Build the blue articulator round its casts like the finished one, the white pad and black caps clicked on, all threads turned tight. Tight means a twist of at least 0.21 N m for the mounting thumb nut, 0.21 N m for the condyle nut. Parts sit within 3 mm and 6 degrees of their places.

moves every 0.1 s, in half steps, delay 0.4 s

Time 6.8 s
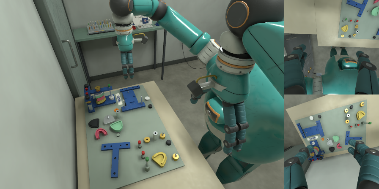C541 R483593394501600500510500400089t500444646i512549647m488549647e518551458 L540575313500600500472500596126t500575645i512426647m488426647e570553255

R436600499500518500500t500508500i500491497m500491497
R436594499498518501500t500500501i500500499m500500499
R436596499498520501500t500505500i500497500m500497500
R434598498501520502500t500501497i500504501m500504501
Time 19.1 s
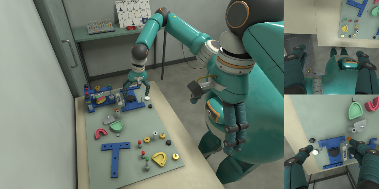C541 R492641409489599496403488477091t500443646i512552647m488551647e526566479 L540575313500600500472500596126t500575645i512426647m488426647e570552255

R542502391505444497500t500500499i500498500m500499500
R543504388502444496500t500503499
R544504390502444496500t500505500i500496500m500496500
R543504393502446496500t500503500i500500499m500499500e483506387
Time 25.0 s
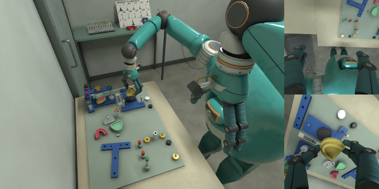C541 R483647429500600499581499442054t500464645i512537646m488534647e529571484 L540575313500600500472500596126t500575645i512426647m488426647e570553255

R502524499
hold
R502500499500498500500
hold
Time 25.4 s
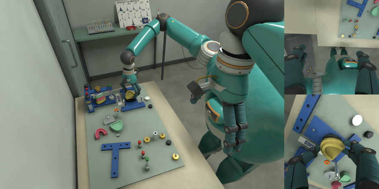C541 R481661434500600500585500447054t500464645i512537646m488534647e530574485 L540575313500600500472500596126t500575645i512426647m488426647e570553255

hold
R500504503500502500500
R501508504500504500500
R501512504
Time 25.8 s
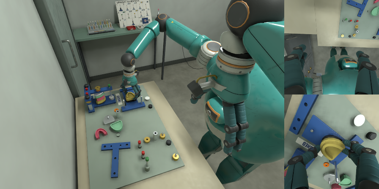C541 R482662434500600500585500448054t500464645i512537646m488534647e529575485 L540575313500600500472500596126t500575645i512426647m488426647e570552255

R501514502
R500510500
hold
hold
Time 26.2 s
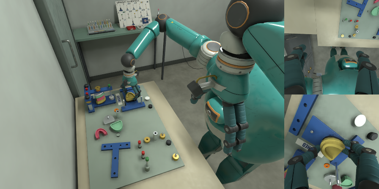C541 R482663435500600500584500446054t500464645i512537646m488534647e529575485 L540575313500600500472500596126t500575645i512426647m488426647e570553255

Rt500515497i500487498m500488498
Rt500505499i500495499m500496499
Rt500499500i500501500m500501500
Rt500498500i500502500m500502500
Rt500497500i500503500m500503500
Rt500496500i500504500m500504500
Rt500495500i500505500m500507500
Ri500503500
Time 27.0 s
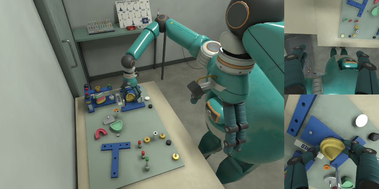C541 R482665435500600499584500446058t500462645i512539646m488535646e528576485 L540575313500600500472500596126t500575645i512426647m488426647e570553255

Rt500498500i500501500m500504500
hold
hold
R500498500
R500492500
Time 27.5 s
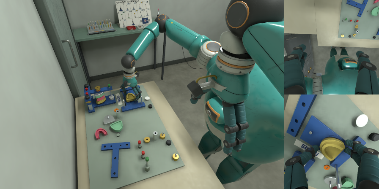C541 R482665435500600500584500446068t500457645i512543646m488542646e528576485 L540575313500600500472500596126t500575645i512426647m488426647e570553255

R500472500
R500448500
R500428497499504498500
R497422492499512498500
R484436474500544500500
R471456457502576499500
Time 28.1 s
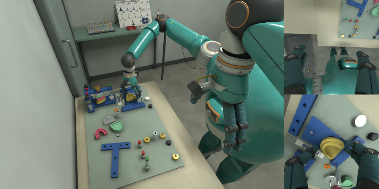C541 R482663435500600500584500446068t500457645i512543646m488542646e529575485 L540575313500600500472500596126t500575645i512426647m488426647e570553255

R462478444502596499500e453492455
R460494440500602500500e449494450
R460500440500604500500e452498451
R460502440500606500500e454500447
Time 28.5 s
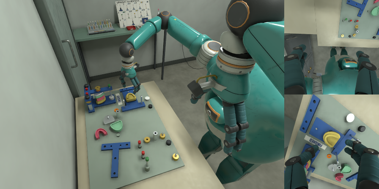C541 R480648433500600499576500435068t500457645i512543646m488542646e531572485 L540575313500600500472500596126t500575645i512426647m488426647e570552255

R461504439500606500500e458498444
R462502441500604503500
R462504441500604503500
R460502440500604500500
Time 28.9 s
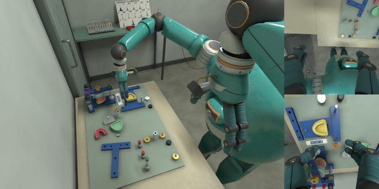C541 R472645421500600500513500401068t500457645i512543646m488542646e520571475 L540575313500600500472500596126t500575645i512426647m488426647e570552255

R460502440500604500500e468500434
R462502441498604501500e471500435
R462502441500604503500e475500434
R462504441500604500500e476504429
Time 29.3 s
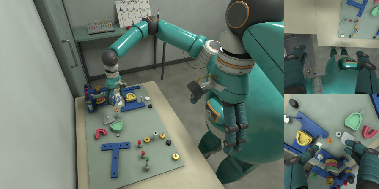C541 R463645408500600500440500420068t500457645i512543646m488542646e511572463 L540575313500600500472500596126t500575645i512426647m488426647e570552255

R460500440500604500500e479506426
R461504442500604500500e482510424
R461510442500604500500e486516422
R465520444501600502500e488522422
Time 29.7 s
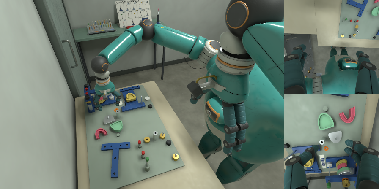C541 R455646395500600500401500484068t500457645i512543646m488542646e505572449 L540575313500600500472500596126t500575645i512426647m488426647e570553255

R476550460501572502500e491536443
R484570477498542501500e492542464
R493574493498518501500
R499566498
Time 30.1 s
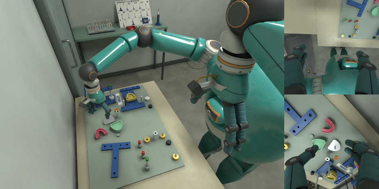C541 R446646383500600500418500557068t500457645i512543646m488542646e500574432 L540575313500600500472500596126t500575645i512426647m488426647e571552255

R499532498
hold
R500500500
hold
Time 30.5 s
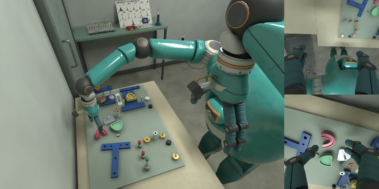C541 R442660377500600500444499583068t500457645i512543646m488542646e499583422 L540575313500600500472500596126t500575645i512426647m488426647e570553255

Rt500504500i500496500m500496500
R498502501t500512500i500488500m500488500
R498504501t500512500i500488500m500488500
R498506501t500512500i500488500m500488500
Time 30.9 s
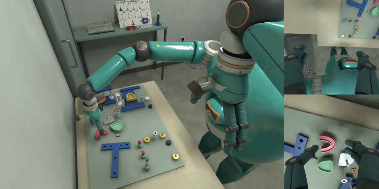C541 R442664377499600500444499583068t500457645i512543646m488542646e498585422 L540575313500600500472500596126t500575645i512426647m488426647e570552255

R498506501t500512500i500488500m500488500
R500506500t500511500i500488500m500488500
R500508500t500503500i500498500m500497500
R500508500t500502500i500498500m500498500
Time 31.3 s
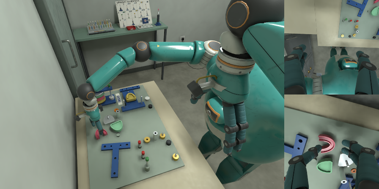C541 R442664377499600500444499583048t500467645i512533646m488532647e498586422 L540575313500600500472500596126t500575645i512426647m488426647e570553255

R500506500t500502500i500498500m500498500
R502506499t500508498i500493499m500494499
R502506499t500501500i500499500m500499500
R500506500t500506499i500496499m500495499
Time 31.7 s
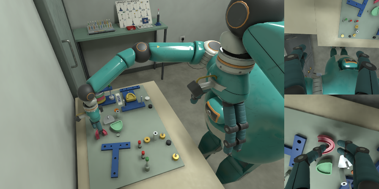C541 R441666377499600500444499583029t500477645i512523647m488522647e498587422 L540575313500600500472500596126t500575645i512426647m488426647e570553255

R500506500t500498501i500500501m500500501
R500508500
R500506500
R500506500m500501500
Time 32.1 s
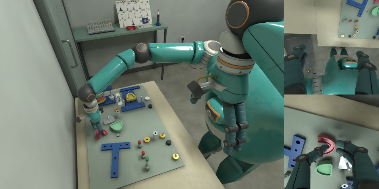C541 R442667377499600500444499583022t500481645i512520646m488520646e498587422 L540575313500600500472500596126t500575645i512426647m488426647e570553255

R500506500
R500508500
R500506500
hold
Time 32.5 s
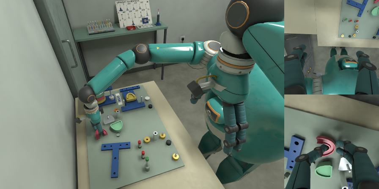C541 R441668377499600500444499583022t500480645i512520647m488519647e498588421 L540575313500600500472500596126t500575645i512426647m488426647e570553255

hold
Rt500504500i500495500m500495500
Rt500505500i500494500m500494500
Rt500505500i500494500
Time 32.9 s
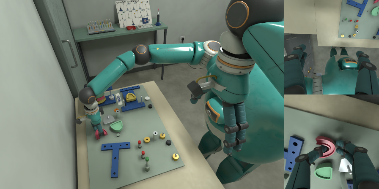C541 R442670377499600500444499583023t500480645i512520647m488520647e498589421 L540575313500600500472500596126t500575645i512426647m488426647e570553255

Rt500505500i500494499m500494499
Rt500505500i500494500m500494500
Rt500500499i500498500
Rt500503499i500497499m500498499
Rt500509496i500494497m500495497
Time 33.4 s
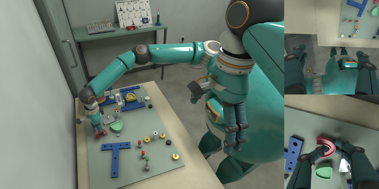C541 R442670377499600500444499583013t500484645i512514647m488515647e498589421 L540575313500600500472500596126t500575645i512426647m488426647e570553255

R500502500t500514494i500491496m500493496
Rt500514494i500491496m500492496
R500496500i500490496m500491497
R501478502
